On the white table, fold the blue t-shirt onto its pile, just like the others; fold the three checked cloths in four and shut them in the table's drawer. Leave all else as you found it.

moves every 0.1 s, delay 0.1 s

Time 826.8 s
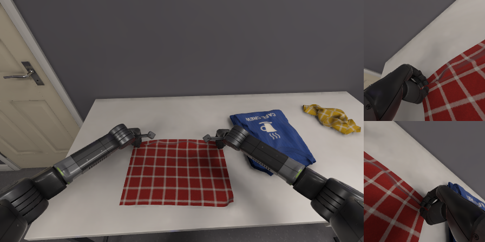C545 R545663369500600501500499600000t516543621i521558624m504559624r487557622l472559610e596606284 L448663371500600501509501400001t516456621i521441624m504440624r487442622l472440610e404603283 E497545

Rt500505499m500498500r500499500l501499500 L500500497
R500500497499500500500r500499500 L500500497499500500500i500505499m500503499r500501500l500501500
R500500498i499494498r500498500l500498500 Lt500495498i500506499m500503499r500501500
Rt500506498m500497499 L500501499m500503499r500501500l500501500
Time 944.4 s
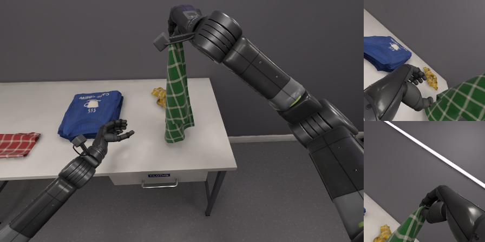C545 R495544382475570567475428565000t515544622i521555625m504555624r487551622l472553609e579569313 L448619358578521559561500421048t515485624i521422625m504422625r487421622l473419609e391615240 E497545

hold
hold
R504496501500504503500 L507500498500498500500
R508493502501508506500 L515500495501497499500
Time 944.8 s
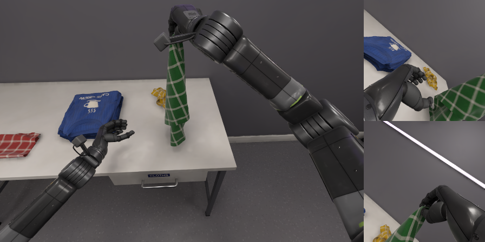C545 R495543381475569567476428565000t515544622i521555625m504555624r487551622l472553609e578569314 L448619359578521559561500421048t515485624i521422625m504422625r487421622l473419609e390615241 E497545

R512492501501511508500 L521500492501496499500
R513492500501511509500 L521500492501496499500
R513491500502511509500 L521500493501496499500
R512491501502510508500 L520500493502496499500
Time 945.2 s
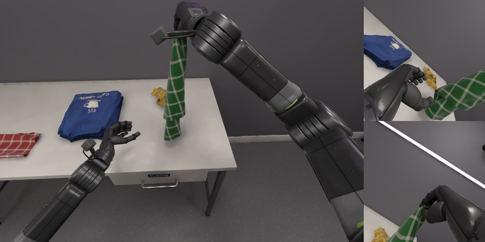C545 R499541382477566571492426566000t515544622i521555625m504555624r487551622l472553609e577571313 L455619356575519563565500424048t515485624i521422625m504422625r487421622l473419609e399622238 E497545

R512492502501511508500 L520500493502495499500
R512492502501511508500 L520500493501495499500e529515493
R511492501501511508500 L521500493501496499500
R511491501501511508500 L521500493501496499500
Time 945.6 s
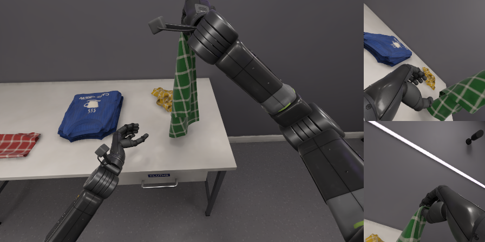C545 R504538384480562576510425565000t515544622i521555625m504555624r487551622l472553609e574572314 L462619354571517568569500428048t515485624i521422625m504422625r487421622l473419609e411629235 E497545

R511491501501511508500 L520500493501496499500
R512491501502510508500 L520501493501496499500
R511492501502510508500 L520501493501496499500
R511492502501511508500e493496502 L520501493501496499500e527506493
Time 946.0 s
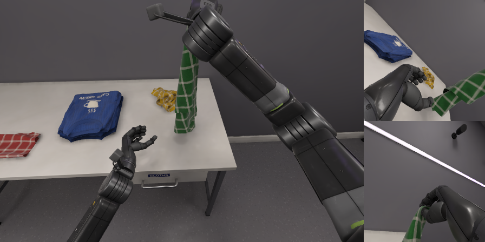C545 R508534385485559579528426561000t515544622i521555625m504555624r487551622l472553609e570572315 L470620352567515573573500432048t515485624i521422625m504422625r487421622l473419609e424633232 E497545

R511491502501511508500 L519500493502496499500e520503496
R511491502501511508500 L519500494502496499500e517502497
R511492501501511508500 L520501493501496499500e517502498
R511492501501511508500 L520501493501496499500e515502499
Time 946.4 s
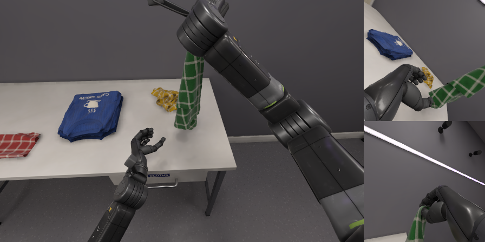C545 R513531386490556582545429554000t515544622i521555625m504555624r487551622l472553609e567570316 L478620350563513577577501436048t515485624i521422625m504422625r487421622l473419609e433635230 E497545

R510491501501510508500 L520500493501496499500e514502500
R510490502501510508500 L520499493501496499500e519501498
R511491502502511508500 L519500493501496499500e524501495
R511491502502511508500 L519501493501496499500e526500493
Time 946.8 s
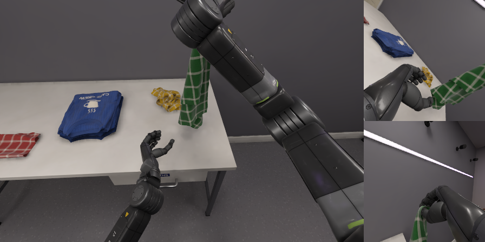C545 R517528388496555584561435546000t515544622i521555625m504555624r487551622l472553609e563568316 L486621348558511580581500441048t515485624i521422625m504422625r487421622l473419609e440636229 E497545

R510492501501511508500 L519501494501496499500e525499494
R509491501501510508500 L519500494501496499500e518499499
R506494500501507505500 L512499496e508500501
L504499498501499500500e501500502
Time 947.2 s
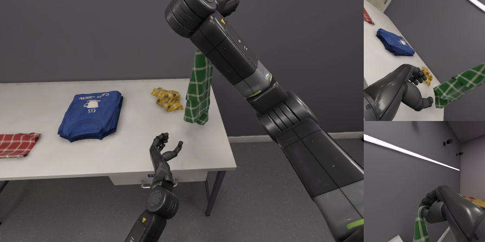C545 R522525389502553585574442534000t515544622i521555625m504555624r487551622l472553609e558566317 L493621345554509584584500446048t515485624i521422625m504422625r487421622l473419609e449636227 E497545

hold
hold
R500499499
L500499499
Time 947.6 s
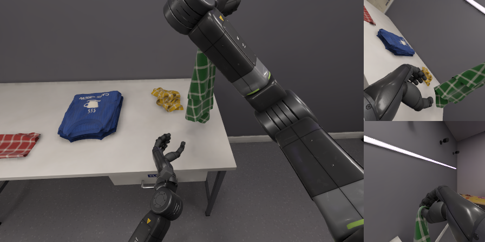C545 R523525389504553585576443532000t515544622i521555625m504555624r487551622l472553609e558565317 L494621345553509584585500447048t515485624i521422625m504422625r487421622l473419609e450636227 E497545

R500499499
R498499500 L499500500
L498500500
hold
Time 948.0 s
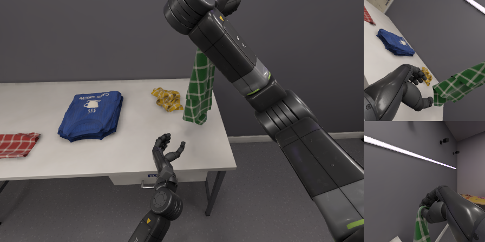C545 R522525389504553585576443532000t515544622i521555625m504555624r487551622l472553609e557565317 L494621345553509584585500447048t515485624i521422625m504422625r487421622l473419609e450636227 E497545

hold
hold
hold
hold
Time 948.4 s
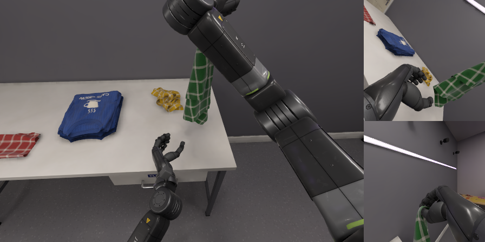C545 R522525389504553585575443532000t515544622i521555625m504555624r487551622l472553609e557565317 L494622345553509584585500447048t515485624i521422625m504422625r487421622l473419609e450636227 E497545

hold
hold
hold
hold
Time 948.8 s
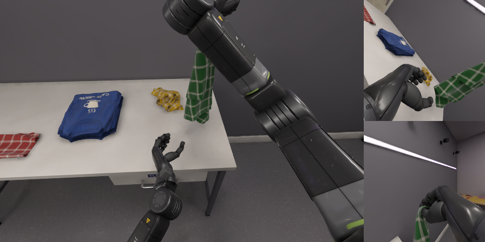C545 R522525389504553585575443532000t515544622i521555625m504555624r487551622l472553609e557565317 L494622345553509584585500447048t515485624i521422625m504422625r487421622l473419609e449636227 E497545

hold
hold
hold
hold
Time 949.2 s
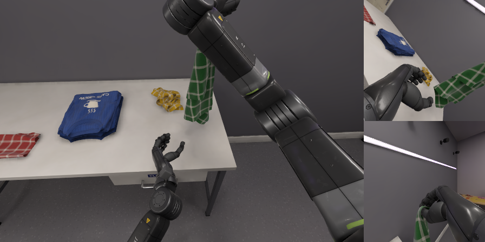C545 R522525389504553585575443532000t515544622i521555625m504555624r487551622l472553609e557565317 L494622345553509584585500447048t515485624i521422625m504422625r487421622l473419609e449636227 E497545

hold
hold
hold
hold
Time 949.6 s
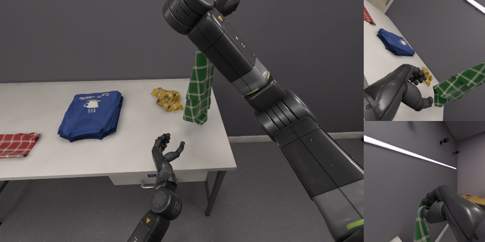C545 R522525389504553585575443532000t515544622i521555625m504555624r487551622l472553609e557565317 L494622345553509584585500447048t515485624i521422625m504422625r487421622l473419609e449636227 E497545

hold
hold
hold
hold
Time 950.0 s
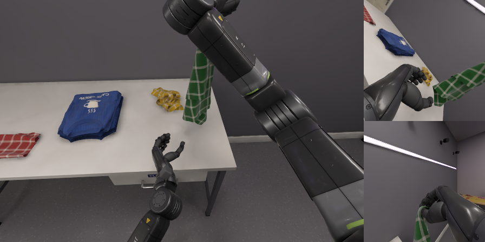C545 R522525389504553585575443532000t515544622i521555625m504555624r487551622l472553609e557565317 L494622345553509584585500447048t515485624i521422625m504422625r487421622l473419609e449636227 E497545

hold
hold
hold
hold
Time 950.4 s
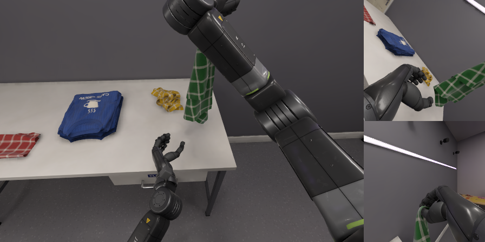C545 R522525389504553585575443532000t515544622i521555625m504555624r487551622l472553609e557565317 L494622345553509584585500447048t515485624i521422625m504422625r487421622l473419609e449636227 E497545

hold
hold
hold
hold
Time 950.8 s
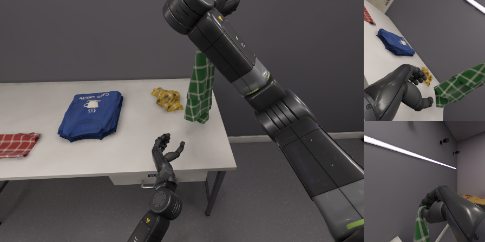C545 R522525389504553585575443532000t515544622i521555625m504555624r487551622l472553609e557565317 L494622345553509584585500447048t515485624i521422625m504422625r487421622l473419609e449636227 E497545

hold
hold
hold
hold
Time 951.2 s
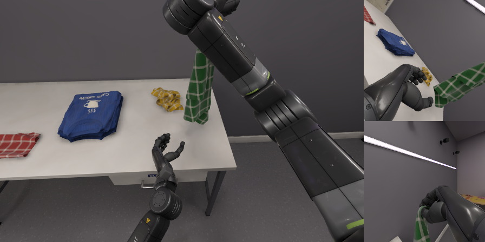C545 R522525389504553585575443532000t515544622i521555625m504555624r487551622l472553609e557565317 L494622345553509584585500447048t515485624i521422625m504422625r487421622l473419609e449636227 E497545

hold
hold
hold
hold
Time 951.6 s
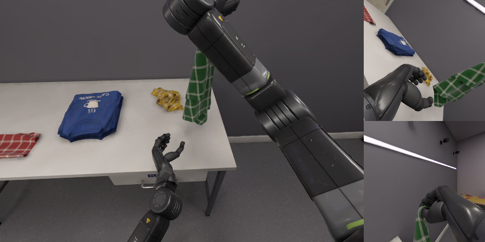C545 R522525389504553585575443532000t515544622i521555625m504555624r487551622l472553609e557565317 L494622345553509584585500447048t515485624i521422625m504422625r487421622l473419609e449636227 E497545

hold
hold
hold
hold
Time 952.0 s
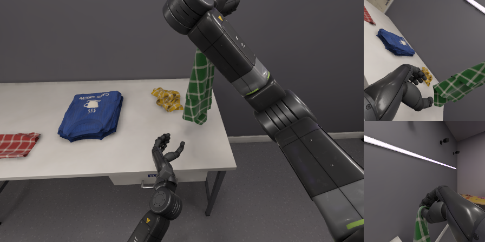C545 R522525389504553585575443532000t515544622i521555625m504555624r487551622l472553609e557565317 L494622345553509584585500447048t515485624i521422625m504422625r487421622l473419609e449636227 E497545

hold
hold
hold
hold
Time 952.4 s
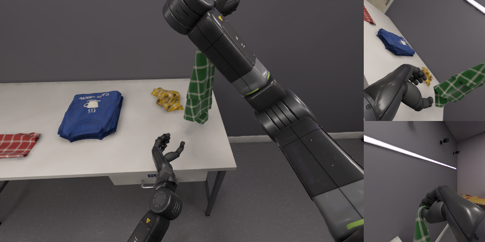C545 R522525389504553585575443532000t515544622i521555625m504555624r487551622l472553609e557565317 L494622345553509584585500447048t515485624i521422625m504422625r487421622l473419609e449636227 E497545

hold
hold
hold
hold
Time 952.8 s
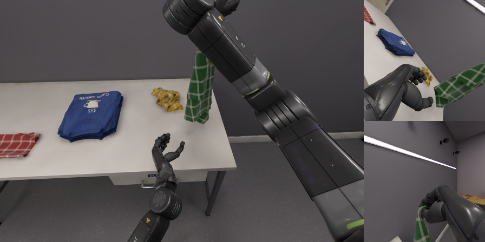C545 R522525389504553585575443532000t515544622i521555625m504555624r487551622l472553609e557565317 L494622345553509584585500447048t515485624i521422625m504422625r487421622l473419609e449636227 E497545

hold
hold
hold
hold
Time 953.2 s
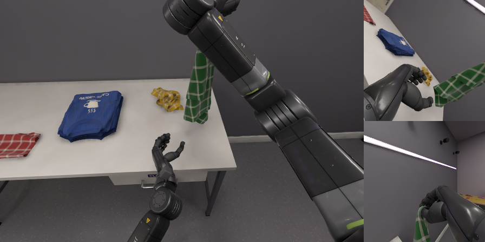C545 R522525389504553585575443532000t515544622i521555625m504555624r487551622l472553609e557565317 L494622345553509584585500447048t515485624i521422625m504422625r487421622l473419609e449636227 E497545

hold
hold
hold
hold
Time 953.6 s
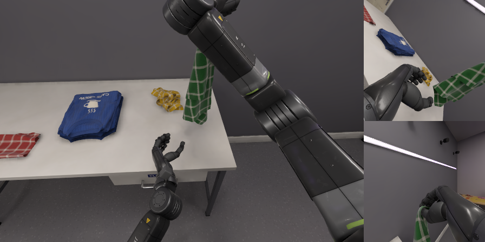C545 R522525389504553585575443532000t515544622i521555625m504555624r487551622l472553609e557565317 L494622345553509584585500447048t515485624i521422625m504422625r487421622l473419609e449636227 E497545

hold
hold
hold
R500499498 B501500500
R500499496 B503500500
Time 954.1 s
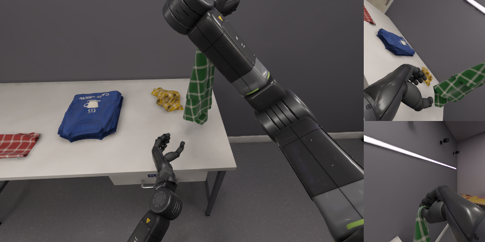C545 R522525389504553585575443532000t515544622i521555625m504555624r487551622l472553609e557565317 L494622345553509584585500447048t515485624i521422625m504422625r487421622l473419609e449636227 E497545

R500499494 B505500500
R501499493 B507501500
R501499491 B509501500
R500499490 B510500500
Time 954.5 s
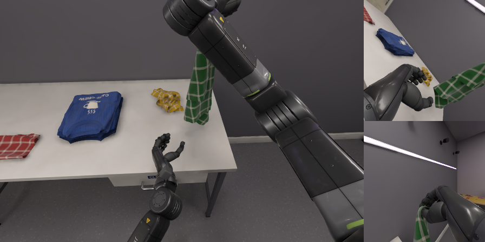C545 R523525387504552585576443532000t515544622i521555625m504555624r487551622l472553609e558565317 L494621345553509584585500447048t515485624i521422625m504422625r487421622l473419609e449636227 E497545

R500499488 B512500500
R502499486 B513500500
R502499485 B514501500
R500499484 B515500500
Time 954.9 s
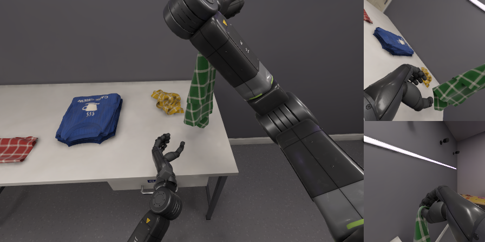C545 R523525382504552585575443532000t515544622i521555625m504555624r487551622l472553609e559566316 L494622345553509584585500447048t515485624i521422625m504422625r487421622l473419609e449636227 E497545

R500499483 B516501500
R501499482 B517500500
R502499483e505499500 B517501500
R501499482e502500500 B517500501
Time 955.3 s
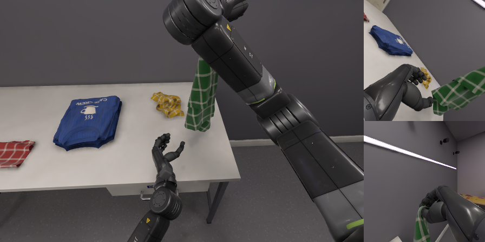C545 R523525375504552585575443532000t515544622i521555625m504555624r487551622l472553609e560568316 L494622345553509584585500447048t515485624i521422625m504422625r487421622l473419609e450636227 E497545

R501499483e493509499 B517501501
R500499482e483518497 B517500500
R501499482e478522495 B516501499
R501499483500500500500e480519495 B516500500
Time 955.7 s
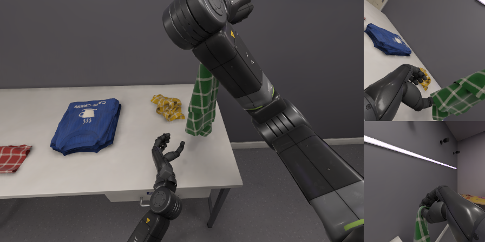C545 R524524368503553585575443532000t515544622i521555625m504555624r487551622l472553609e557571316 L494621345553509584585500447048t515485624i521422625m504422625r487421622l473419609e449636227 E497545

R501499485e482516495 B515501500
R501499485e485511496 B514500500
R501499487e486509496 B512500500
R500499487e487509496 B511500501
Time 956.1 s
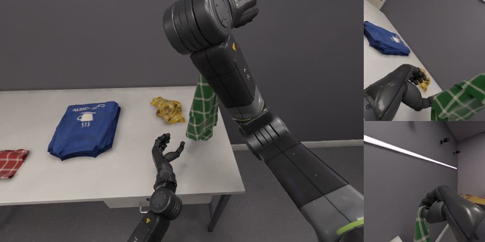C545 R525525363503553585575443533000t515544622i521555625m504555624r487551622l472553609e550577313 L494622345553509584585500447048t515485624i521422625m504422625r487421622l473419609e450636227 E497545

R501498489e489506497 B509501500
R500499491e494503498 B507501500
R500499493e495503498 B505500500
Re495503498 B504500500
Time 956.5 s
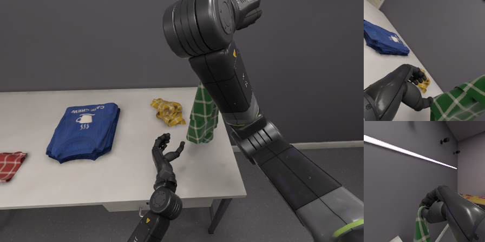C545 R525525359504553585575443532000t515544622i521555625m504555624r487551622l472553609e546580313 L494621345553509584585500447048t515485624i521422625m504422625r487421622l473419609e450636227 E497545

R501499497
R501499498
hold
hold
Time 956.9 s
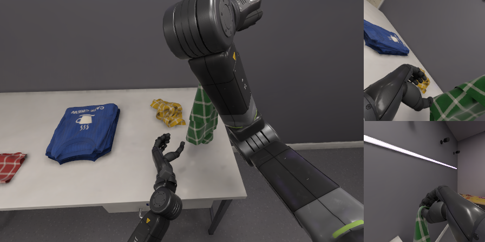C545 R525525359503553585575443532000t515544622i521555625m504555624r487551622l472553609e545581312 L494622345553509584585500447048t515485624i521422625m504422625r487421622l473419609e449636227 E497545

hold
hold
hold
hold
